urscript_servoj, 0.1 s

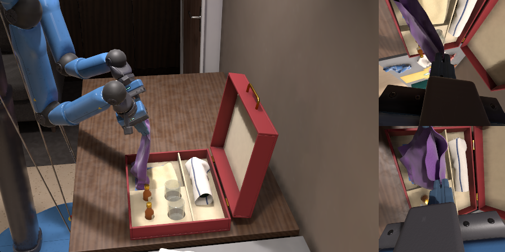R joints 35 0 124 32 -111 -114, 434 -334 273, 41 31 -86, 90 -1 43, 2. L joints -50 14 103 3 -78 132, 437 -222 271, 36 -51 -78, 90 -1 43, 2. Torso joints 812. Base. Camera 347 -1741 1172, 15 83 -53, 99 -16 1
servoj([0.6193, 0.0063, 2.1721, 0.5518, -1.9361, -1.9855]) # right
rq_move(249) # right
servoj([-0.8643, 0.2474, 1.7949, 0.0581, -1.3653, 2.3052]) # left
rq_move(248) # left
set_torso([0.812])
set_base([0.000, 0.000, 0.0000])

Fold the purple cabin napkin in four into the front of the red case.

servoj([0.5749, 0.0549, 2.0914, 0.5188, -1.9182, -1.9638]) # right
rq_move(255) # right
servoj([-0.8268, 0.2927, 1.7113, 0.0872, -1.3617, 2.2793]) # left
rq_move(240) # left
set_base([0.000, 0.000, 0.0002])
